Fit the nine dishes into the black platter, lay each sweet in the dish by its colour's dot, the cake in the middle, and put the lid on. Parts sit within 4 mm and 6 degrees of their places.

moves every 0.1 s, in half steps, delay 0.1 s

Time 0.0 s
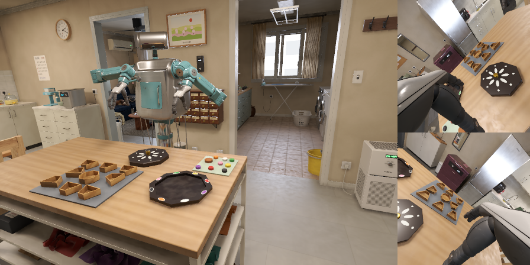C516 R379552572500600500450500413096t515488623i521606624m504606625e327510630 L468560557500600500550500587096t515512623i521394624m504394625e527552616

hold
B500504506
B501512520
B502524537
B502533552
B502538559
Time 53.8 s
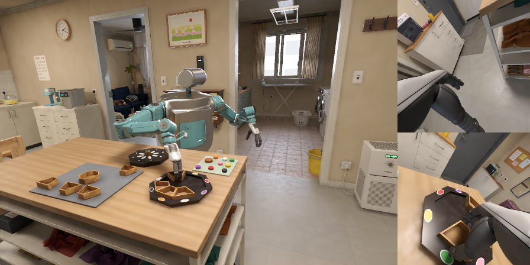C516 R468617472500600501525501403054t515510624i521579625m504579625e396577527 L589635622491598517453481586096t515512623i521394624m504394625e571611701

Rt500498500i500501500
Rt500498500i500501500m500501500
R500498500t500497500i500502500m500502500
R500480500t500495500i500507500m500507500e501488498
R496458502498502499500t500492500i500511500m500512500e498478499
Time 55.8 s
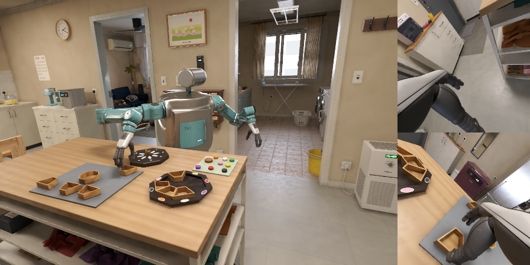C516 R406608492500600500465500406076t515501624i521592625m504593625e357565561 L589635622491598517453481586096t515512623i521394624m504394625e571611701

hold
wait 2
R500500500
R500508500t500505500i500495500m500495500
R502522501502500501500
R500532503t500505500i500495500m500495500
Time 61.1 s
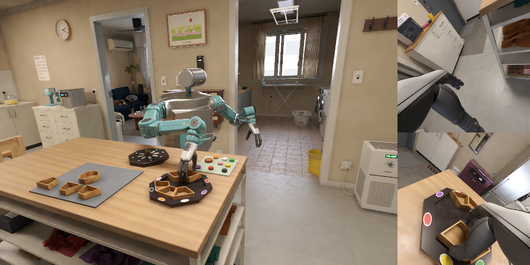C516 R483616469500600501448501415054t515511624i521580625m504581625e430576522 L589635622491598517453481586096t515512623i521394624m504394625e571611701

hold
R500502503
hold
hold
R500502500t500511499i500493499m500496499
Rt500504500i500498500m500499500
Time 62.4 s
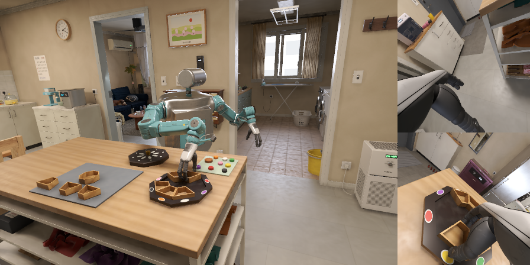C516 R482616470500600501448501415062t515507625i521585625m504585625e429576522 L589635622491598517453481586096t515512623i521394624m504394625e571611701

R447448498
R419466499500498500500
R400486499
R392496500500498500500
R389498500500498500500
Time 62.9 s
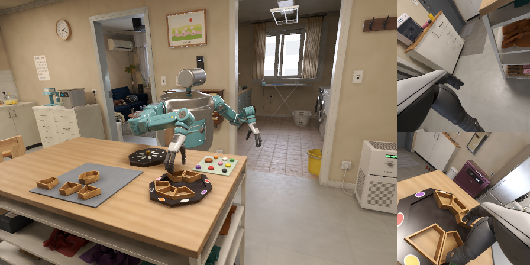C516 R467606469500600500448501414076t515501625i521592625m504592625e414572522 L589635622491598517453481586096t515512623i521394624m504394625e571611701

R390498499e402494529
R392500500502498501500
R392500500
R392500500500498500500
R390500499500496500500
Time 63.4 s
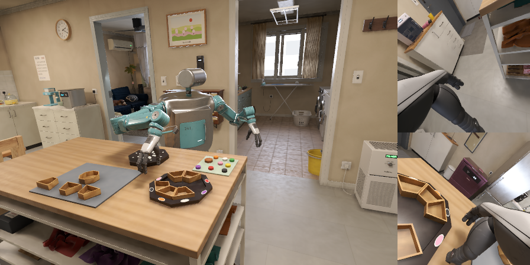C516 R438606469500600501450501413076t515501625i521592625m504592625e389571529 L589635622491598517453481586096t515512623i521394624m504394625e571611701

R390498499
R392500500
R392500500500498500500
R390500499
R390498499499498502500
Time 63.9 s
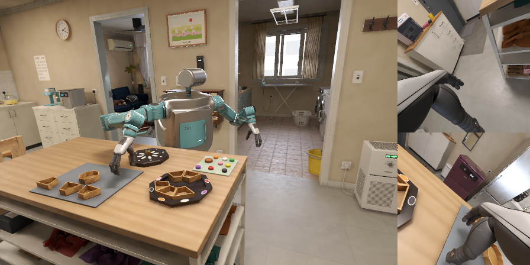C516 R409606469500600501452501412076t515501625i521592625m504592625e371570543 L589635622491598517453481586096t515512623i521394624m504394625e571611701

R392500500
R392498500500498500500
R390498499500498500500
R390500499500498500500
R392500500500498500500
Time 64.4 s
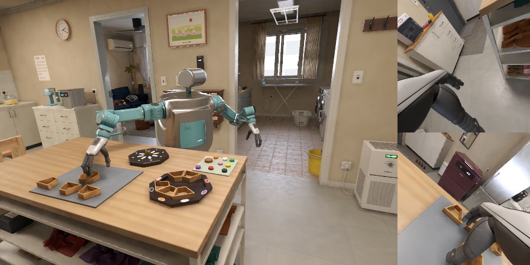C516 R381606468500600500454500411076t515501625i521592625m504592625e360567556 L589635622491598517453481586096t515512623i521394624m504394625e571611701

R392500500499498502500
R390500499499498502500e487500523
R390500499500498500500e494504511
R392498500500498500500
R393500501499498502500
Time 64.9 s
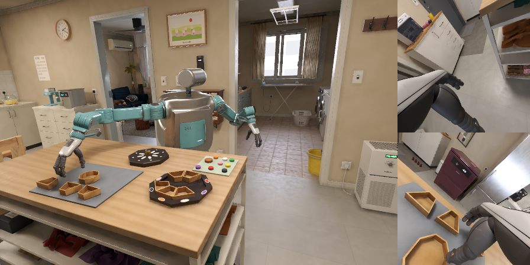C516 R352606468500600500456500410076t515501625i521592625m504592625e356565562 L589635622491598517453481586096t515512623i521394624m504394625e571611701

R400502499499498502500
R413506499
R436514500
R457518499499498502500
R477512500
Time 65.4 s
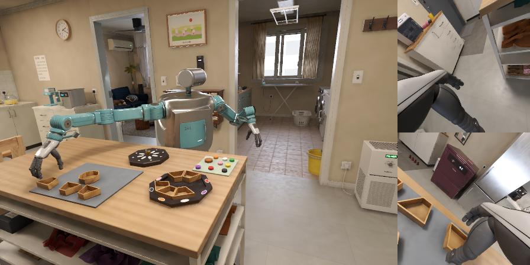C516 R328607468500600500457500410076t515501625i521592625m504592625e358566559 L589635622491598517453481586096t515512623i521394624m504394625e571611701

R493504499
hold
hold
R502516501t500502500i500496500m501497500
R502532501503500500500t500504500i500494500m501495500
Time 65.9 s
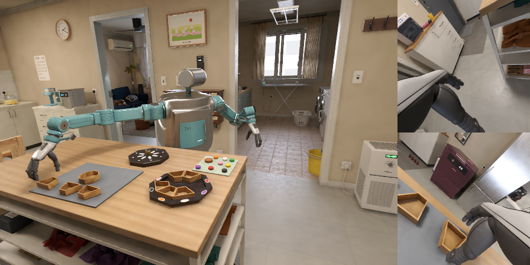C516 R325609468500600499458499409076t515501625i521592625m504592625e359566558 L589635622491598517453481586096t515512623i521394624m504394625e571611701

R499538502t500504500i500494500
R500534500t500504500i500494500m500495500
R500524500t500504500i500494500m500495500
R500516500t500504500i500494500m500495500
Rt500504500i500495500m500495500
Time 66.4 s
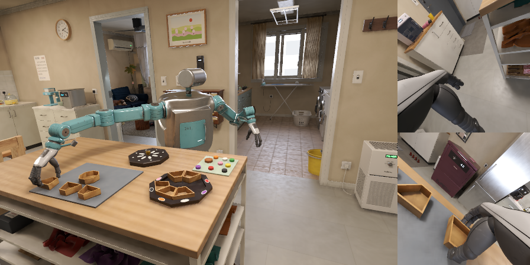C516 R325617468500600501458501409062t516507625i521582625m504584625e359567558 L589635622491598517453481586096t515512623i521394624m504394625e571611701

Rt500504500i500495500m500495500
R500500500t500499500i500500501m500495500
Ri500501500m500495500
Rt500504500i500498500m500499500
Rt500511499i500494499m500499499
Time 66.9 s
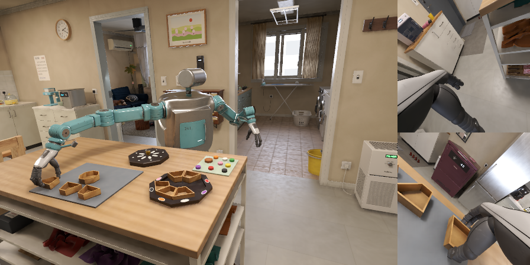C516 R325618468500600501458501409058t516507624i521580626m504579626e359567558 L589635622491598517453481586096t515512623i521394624m504394625e571611701

Rt500517499i500491499m500498499
Rt500515499m500496499
Rt501515499i499490499m500494499
Rt501514499
hold
R500488500
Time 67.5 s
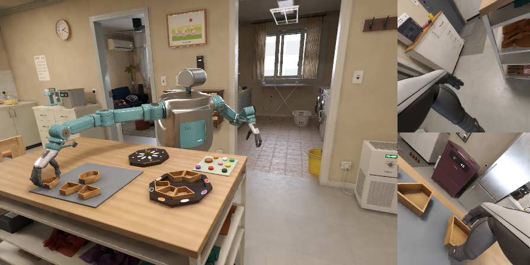C516 R325618468500600501458501409054t515510624i521578625m504579625e359567558 L589635622491598517453481586096t515512623i521394624m504394625e571611701

R500468500
R510448500500496500500
R527434501500488500500
R557440502500472500500
R587464504500456500500
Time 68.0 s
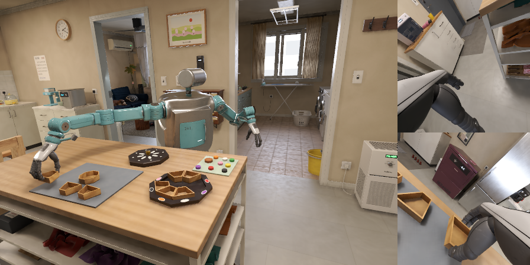C516 R328608468500600501461501408054t515509624i521578625m504579625e358566559 L589635622491598517453481586096t515512623i521394624m504394625e571611701

R606486506500446500500
R613498506501444498500
R616502506501442498500
R616502506501442498500
R616502506501442498500
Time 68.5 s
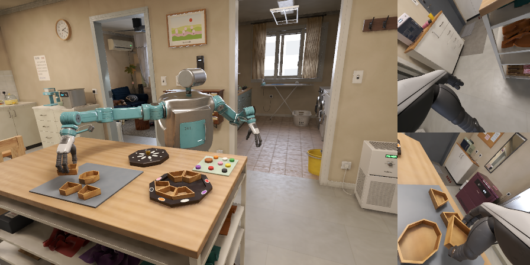C516 R351603469499600500501500400054t515509624i521578625m504579625e356565564 L589635622491598517453481586096t515512623i521394624m504394625e571611701

R616502506501442498500
R616502506501442498500
R614502505501442498500
R614502505501442498500
R614500505501442498500
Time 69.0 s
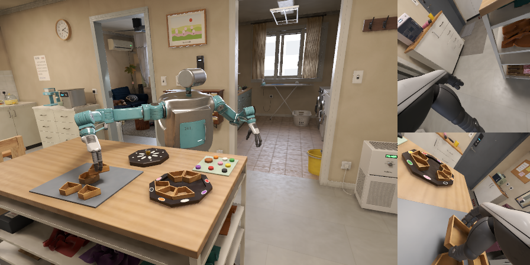C516 R384603472499600500556501417054t515509624i521578625m504579625e358566559 L589635622491598517453481586096t515512623i521394624m504394625e571611701

R614500505501444498500
R613500506501444498500
R613500506501444498500e544504446
R614500505500442500500e555498439
R614500505500442500500
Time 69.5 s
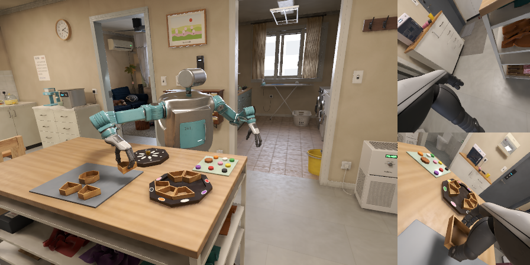C516 R411603473499600501588501452054t515509624i521578625m504579625e368568546 L589635622491598517453481586096t515512623i521394624m504394625e571611701

R614502505501444498500
R609500506501446498500
R600500506500450500500
R582502504500460500500
R562506503500470500500
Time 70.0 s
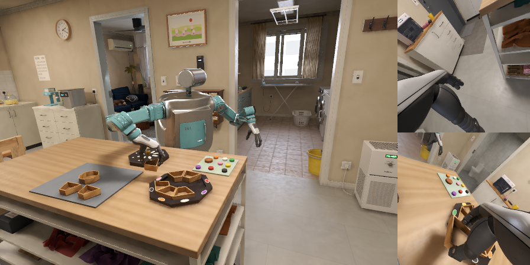C516 R443604475499600500600501505054t515509624i521578625m504579625e387569531 L589635622491598517453481586096t515512623i521394624m504394625e571612701

R537506502498482499500
R514504501500492500500
R503502500
R500500500
hold
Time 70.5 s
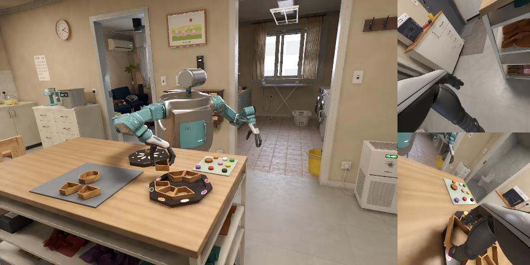C516 R452605476499600500598501521054t515509624i521578625m504579625e395569527 L589635622491598517453481586096t515512623i521394624m504394625e571612701

B501501500
B507505500
B518513500
R504502498500500500500 B529522499
B538529499
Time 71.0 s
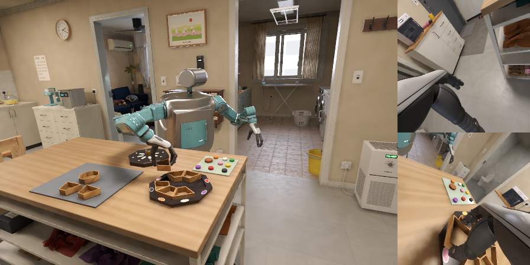C516 R455604474499600500598501520054t515509624i521578625m504579625e399569525 L592635621491598516453481586096t515512623i521394624m504394625e575612699

B544532499
B546533500
B544532500
B538528499
B528522499
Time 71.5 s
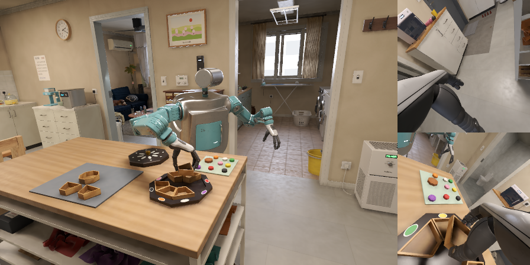C516 R482605461499600500598501520054t515509624i521578625m504579625e425569513 L619635608491598517453481586096t515512623i521394624m504394625e601612686

B517513500
hold
hold
hold
hold
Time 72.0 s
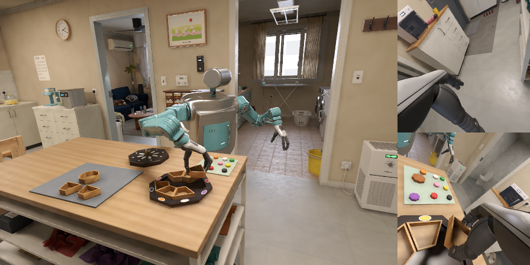C516 R491605457499600500598501520054t515509624i521578625m504579625e434569508 L628635603491598517453481586096t515512623i521394624m504394625e611612682

hold
hold
R496508502
R493518505498500499500
R493526502
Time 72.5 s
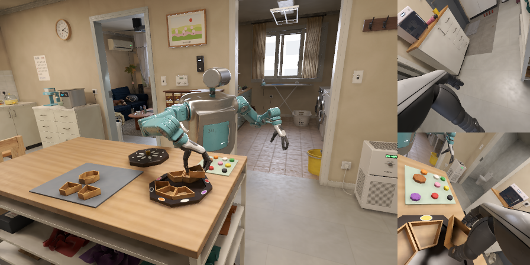C516 R491605457499600500598501520054t515509624i521578625m504579625e434570509 L628635603491598517453481586096t515512623i521394624m504394625e610612682

R497530500
R500532500
R500534500
R500530500
R502526501
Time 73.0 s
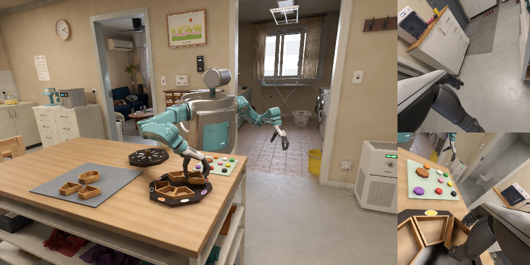C516 R490613458500600500598500520054t515509624i521578625m504579625e432573510 L628635603491598517453481586096t515512623i521394624m504394625e611612682

R506516505
R507510508
R505506507
R503506503
hold
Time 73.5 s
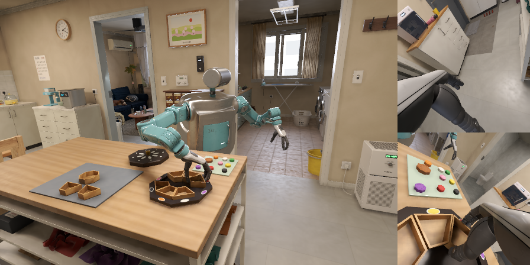C516 R491617459500600499598500520054t515509624i521578625m504579625e431575510 L628635603491598517453481586096t515512623i521394624m504394625e611612682

hold
R500502500t500511499i500493499m500496499
Rt500504500i500498500m500499500
Rt500499500i500501500m500501500
Rt500499500i500502500m500502500
Rt500499500i500502500m500502500
R500498500t500498500i500502500m500503500
R500480500t500495500i500508500m500507500
R494458501t500490500i500514500m500512500
R473446504500508500500t500487500i500517500m500515500
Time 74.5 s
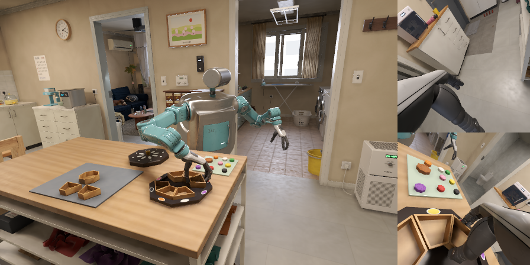C516 R491616459500600500598500520063t515505624i521583626m504584625e431575510 L628635603491598517453481586096t515512623i521394624m504394625e611612682

R446448510500516500500t500485499i500514500m500517500
R416466515500526500500t500491499
R397486517500532500500t500497499i500505499
R388498518500534500500
R388500518501534498500
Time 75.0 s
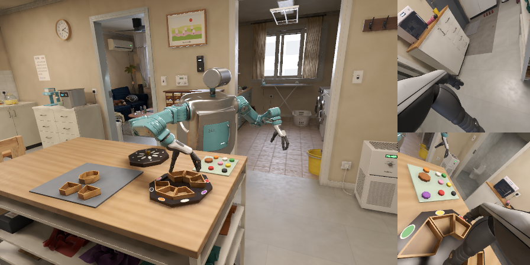C516 R475606462499600499600501503096t515488623i521603625m504604625e417571518 L628635603491598517453481586096t515512623i521394624m504394625e611612682

R390500519503536500500
R390500519502536501500
R388500518500534500500
R387500519500534500500
R387500519500534500500e461488564
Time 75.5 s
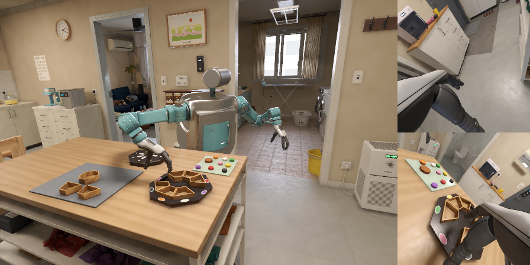C516 R446606466500600500596500471096t515489623i521604625m504604625e400567537 L628635603491598517453481586096t515512623i521394624m504394625e611612682

R390500519500534500500
R388500518500536500500
R388500518502536501500
R388500518500534500500
R388500518500534500500
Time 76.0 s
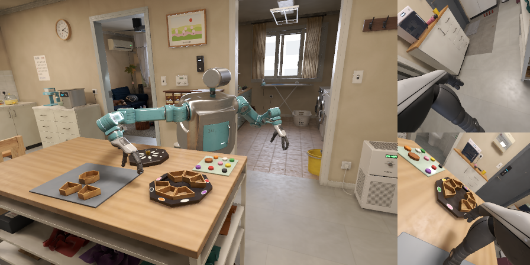C516 R416606471500600500582500442096t515489623i521604625m504604625e392564552 L628635603491598517453481586096t515512623i521394624m504394625e611612682

R387500519500534500500
R390500519500536503500
R390500519500536503500
R390502519500534500500
R397506517500530500500
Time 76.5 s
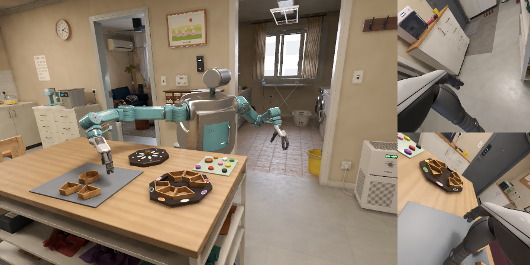C516 R386606475500600500559500420096t515489623i521604625m504604625e390562560 L628635603491598517453481586096t515512623i521394624m504394625e611612682

R412512514499528502500
R438520509499520502500
R461526507502512501500
R482518501502506501500
R496506499
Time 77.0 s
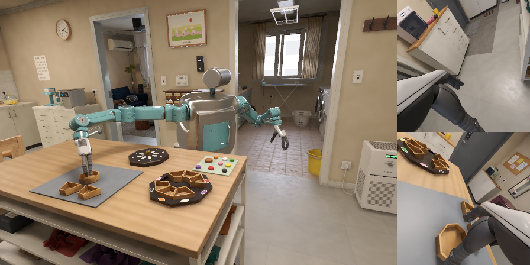C516 R366610479500600500541500409096t515489623i521604625m504604625e390564560 L628635603491598517453481586096t515512623i521394624m504394625e611612682

R500500500
hold
hold
R503514500t500507501i500495501m500495500
R503528500
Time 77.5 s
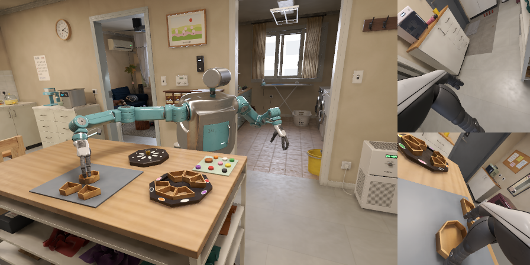C516 R365611479500600500540500408096t515489623i521604625m504604625e390564559 L628635603491598517453481586096t515512623i521394624m504394625e611612682

R500534500t500506501i500494500m500495500
R500532500i500496500m500495500
R500522500i500496500m500495500
R500514500t500499500i500496500m500495500
Rt500496499i500501500m500500499
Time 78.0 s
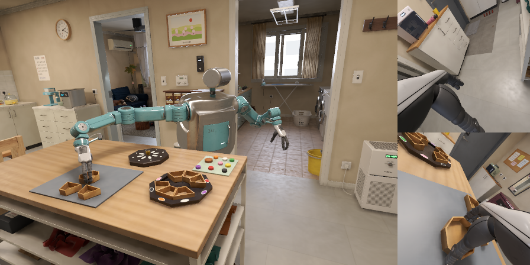C516 R366618479500600500540500408086t515496625i521597626m504597625e390565560 L628635603491598517453481586096t515512623i521394624m504394625e611612682

R500504500t500503501i500497501m500499500
Rt500514502i500490501m500494500
Rt501521502i500486500m500492500
Ri500487500
Rt500516501m500493500
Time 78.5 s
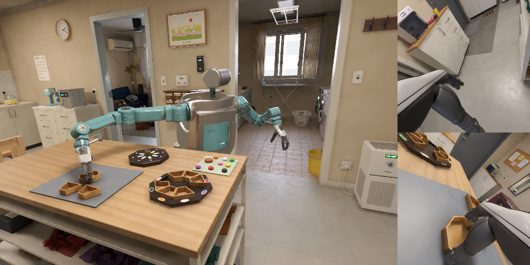C516 R366619479500600500540500408080t515498626i521593626m504594625e390566559 L628635603491598517453481586096t515512623i521394624m504394625e611612682

hold
hold
R500480500
R503458500
R518438497500498500500
R540434491500494500500
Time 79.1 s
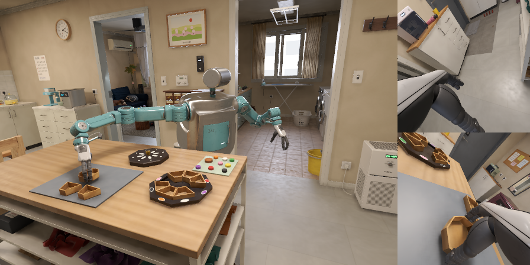C516 R366615479500600500540500408080t515499625i521593626m504593625e390565560 L628635603491598517453481586096t515512623i521394624m504394625e611612682

R567452484500488500500
R592474479500484500500
R605490475500484500500
R608498474500484500500
R607500476498482499500
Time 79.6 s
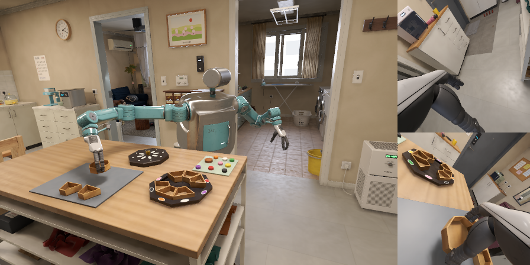C516 R382605475499600500548500412080t515499625i521593626m504593625e390561562 L628635603491598517453481586096t515512623i521394624m504394625e611612682

R608500474498482499500
R608500474500482500500
R608500474500482500500
R607500476498482499500
R607500476498482499500
